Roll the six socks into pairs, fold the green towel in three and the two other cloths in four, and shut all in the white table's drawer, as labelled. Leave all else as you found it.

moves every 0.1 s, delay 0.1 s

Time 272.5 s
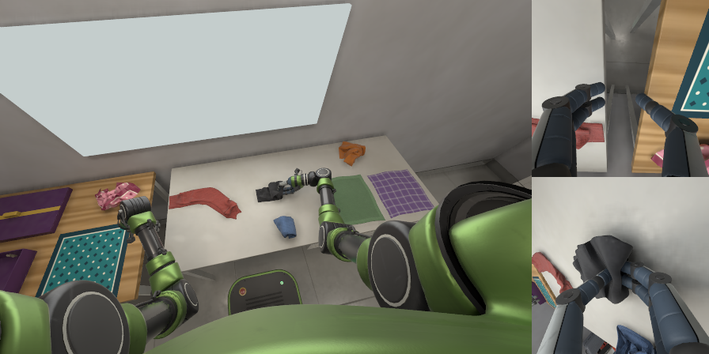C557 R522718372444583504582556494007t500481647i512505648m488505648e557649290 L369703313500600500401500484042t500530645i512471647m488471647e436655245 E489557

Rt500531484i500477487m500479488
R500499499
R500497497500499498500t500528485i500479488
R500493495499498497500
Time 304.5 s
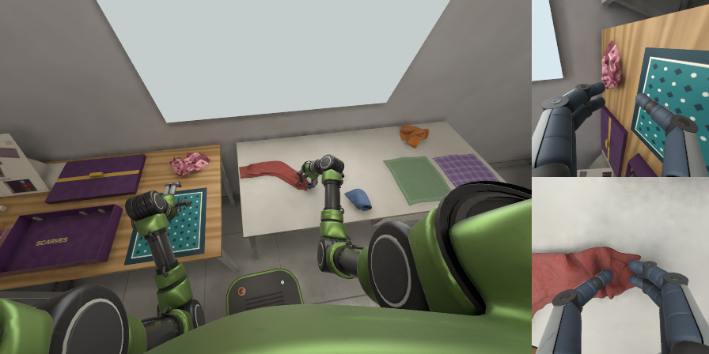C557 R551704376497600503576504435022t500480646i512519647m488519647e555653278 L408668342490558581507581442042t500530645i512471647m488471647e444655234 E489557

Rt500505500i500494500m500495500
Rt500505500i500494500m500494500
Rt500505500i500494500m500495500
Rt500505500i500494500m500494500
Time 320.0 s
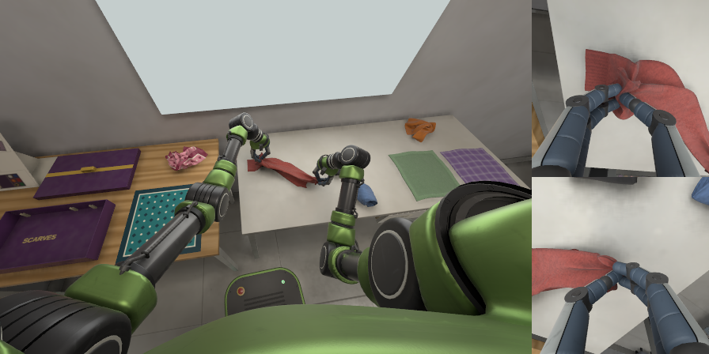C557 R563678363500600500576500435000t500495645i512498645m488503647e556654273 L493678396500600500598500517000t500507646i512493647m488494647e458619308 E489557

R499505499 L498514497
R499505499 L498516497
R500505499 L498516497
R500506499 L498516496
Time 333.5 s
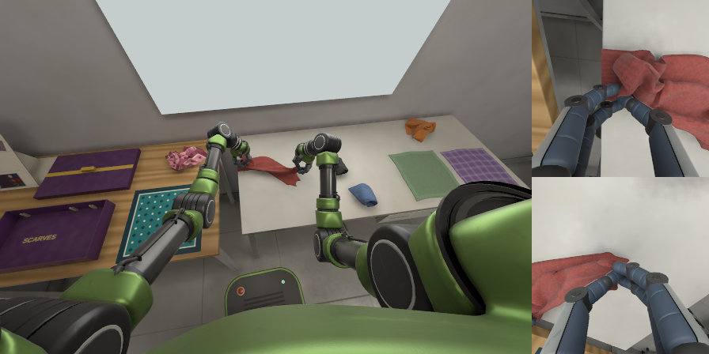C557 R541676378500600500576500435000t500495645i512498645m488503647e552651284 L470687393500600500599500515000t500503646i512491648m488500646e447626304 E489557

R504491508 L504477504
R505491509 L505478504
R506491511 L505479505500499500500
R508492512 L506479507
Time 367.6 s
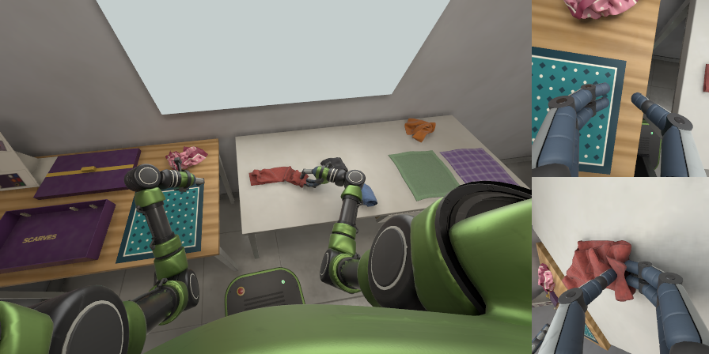C557 R547690372448580531568560459007t500488646i512512647m488513647e556654268 L423663348492592538598500520030t500524645i512477646m488477647e437653253 E489557

Rt500506500i500495500m500495500
Rt500506500i500494500m500495500
Rt500507499i500494499m500494499
Rt500503499i500492499m500493499
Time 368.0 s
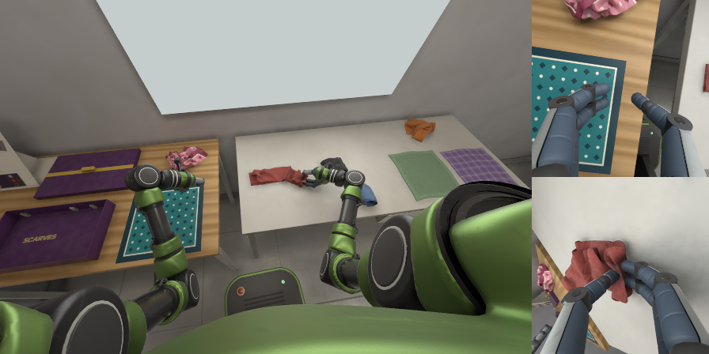C557 R547690372448580531568560459001t500492647i512509648m488510648e556654268 L423663348492592538598500520030t500524645i512477646m488477647e437653253 E489557

Ri500491498m500493499
Ri500496498m500492499
Rt500504498m500492499
Rt500516493i500489495m500490495
Rt500525487i500481491m500483491
Rt500530482i500476488m500479487
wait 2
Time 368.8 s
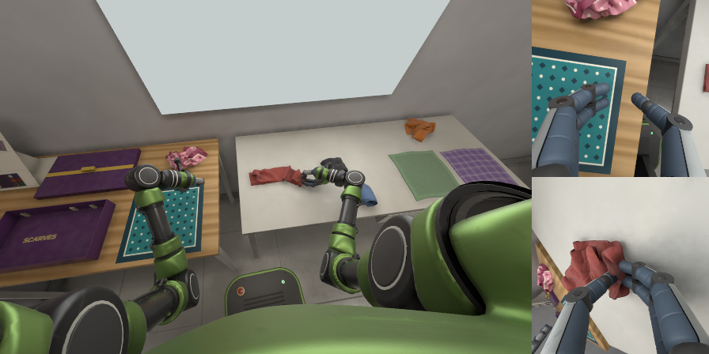C557 R547690372448580531568560459000t500492647i512506647m488506648e556654268 L423663348492592538598500520030t500524645i512477646m488477647e437653253 E489557

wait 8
R499496500499500498500
R499492500497500494500
R499487500495499490500
R499484500493499487500
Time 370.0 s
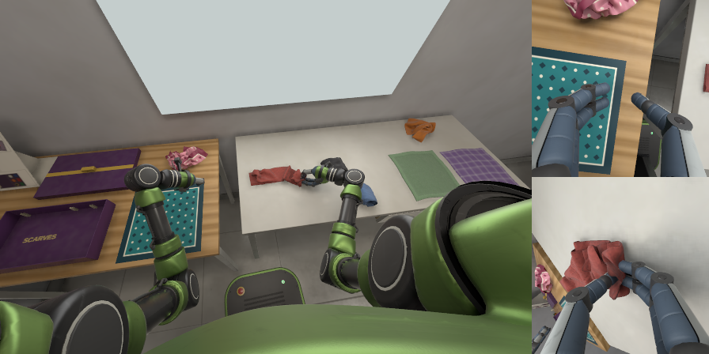C557 R547689372451582529571557458000t500493647i512506647m488506647e556654268 L423663348492592538598500520030t500524645i512477646m488477647e437653253 E489557

R498483500491498485500
R497483501490498483500
R497486501490499482500
R496489502490499482500
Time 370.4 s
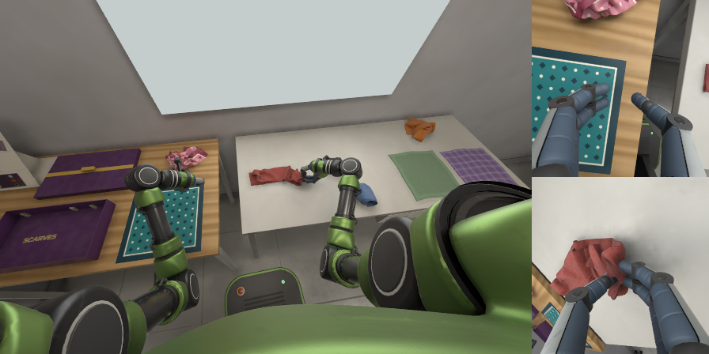C557 R547684372466592519580539455000t500493646i512506647m488507647e556654271 L423663348492592538598500520030t500524645i512477646m488477647e437653253 E489557

R493491503490499482500
R491492505490499481500
R489493506490499481500
R488495506490499481500
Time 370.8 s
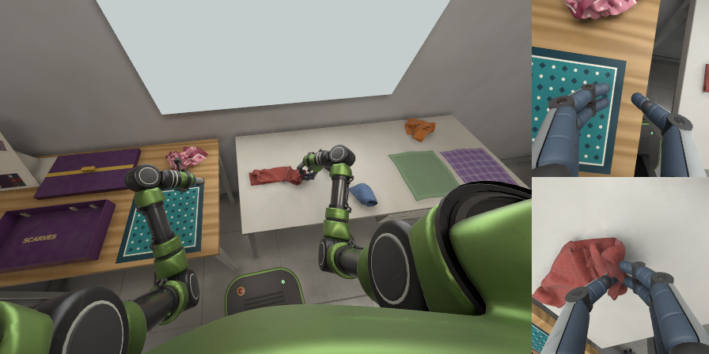C557 R545682374489599506587513452000t500493646i512507648m488507647e555652279 L423663348492592538598500520030t500524645i512477646m488477647e437653253 E489557

R487496507490499482500
R487497506490499482500
R488498506490499481500
R488500505490499481500
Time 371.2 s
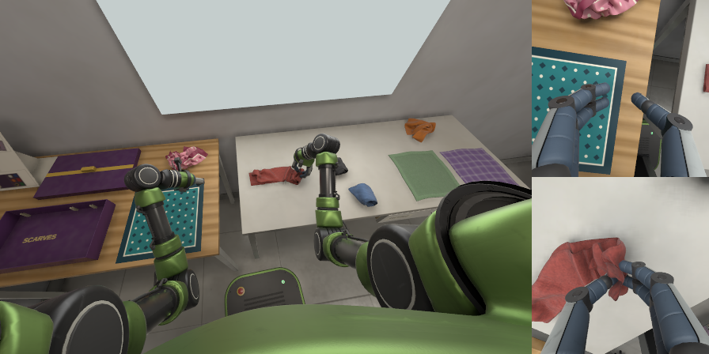C557 R541681376510599495588489453000t500493646i512507648m488507647e552650288 L423663348492592538598500520030t500524645i512477646m488477647e437653253 E489557

R488502505490499481500
R488503505490499481500
R488504505490499481500
R487505505491499482500
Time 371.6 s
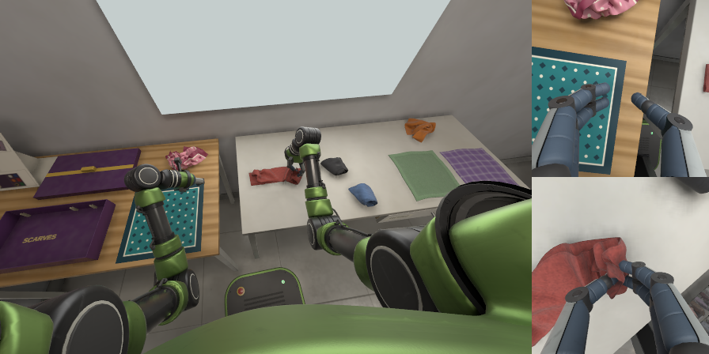C557 R538682377529595485584468456000t500494646i512507648m488507647e548647294 L423663348492592538598500520030t500524645i512477646m488477647e437653253 E489557

R487508505492499482500
R488510505493499484500
R491509504494499487500
R494507502496499492500
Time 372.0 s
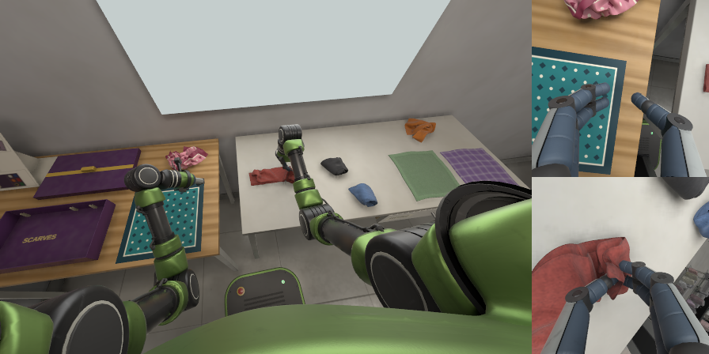C557 R535685379547585476576447461000t500494646i512507648m488507647e542643301 L423663348492592538598500520030t500524645i512477646m488477647e437653253 E489557

R497504501498499496500
hold
R500500499500500499500
hold
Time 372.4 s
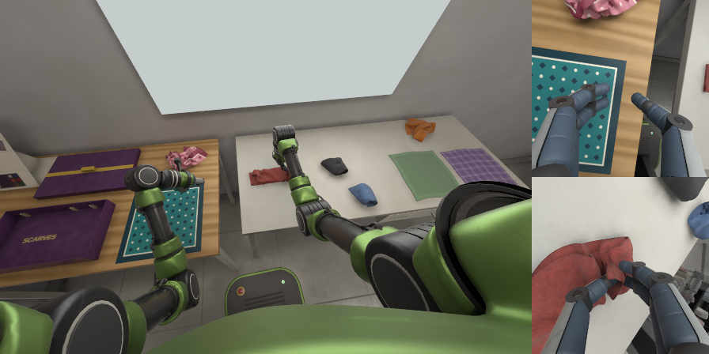C557 R534686379552581474573442464000t500494646i512507648m488507647e539641304 L423663348492592538598500520030t500524645i512477646m488477647e437653253 E489557

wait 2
Rt500523486i500480489m500481490
Rt500509494i500492495m500493495
Rt500493498i500507498m500507498
Rt500487500i500512499m500511499
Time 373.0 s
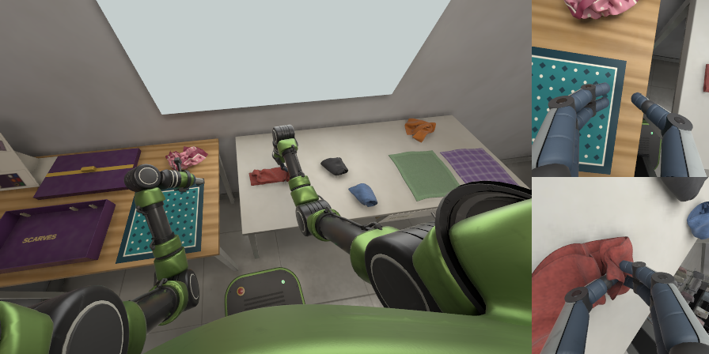C557 R534686379552581474573442463000t500493645i512507647m488508647e539641304 L423663348492592538598500520030t500524645i512477646m488477647e437653253 E489557

Rt500485501i500513500m500513500
Rm500509501
Rt500496500i500503500m500504500
Rm500500501
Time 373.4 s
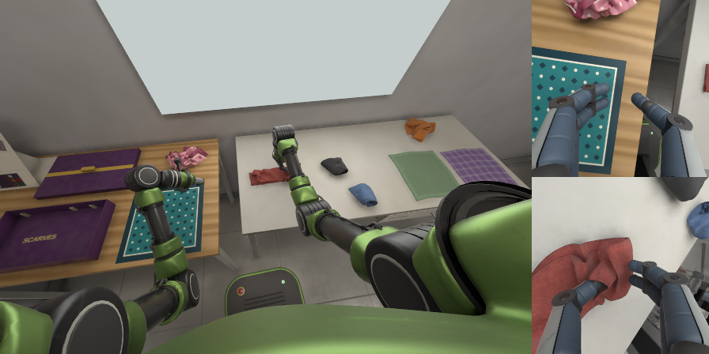C557 R534686379552581474573442463024t500479645i512520647m488520646e539641304 L423663348492592538598500520030t500524645i512477646m488477647e437653253 E489557

Rt500501500i500499500m500499500
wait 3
R499500500502500503500t500491500i500509500m500509500
R497500501503500506500
R495500502505500510500t500492500
R495500502506500513500t500495500
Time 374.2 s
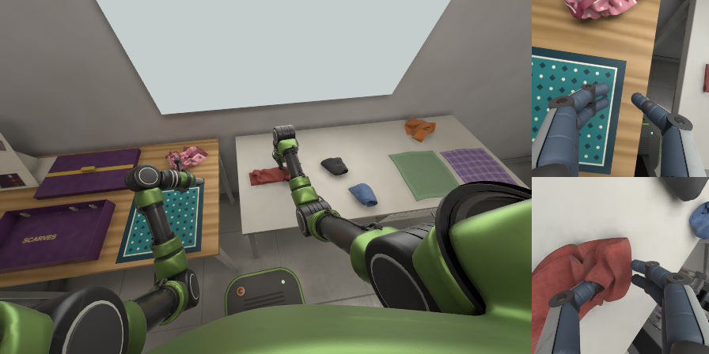C557 R533686380550583475574444462033t500475645i512525647m488524647e540641304 L423663348492592538598500520030t500524645i512477646m488477647e437653253 E489557

R494500502507500515500t500496500
R495500502507500515500
R496497502507500514500t500497501
R497494500506500512500
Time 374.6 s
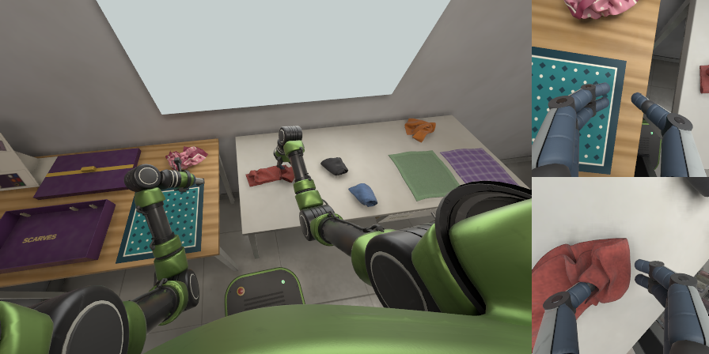C557 R531686381537591481581459459040t500470645i512528647m488528647e542644301 L423663348492592538598500520030t500524645i512477646m488477647e437653253 E489557

R499490500505500510500t500499501
R500488499504500508500t500501500
R501487499504500508500t500502500
R502486498504500508500
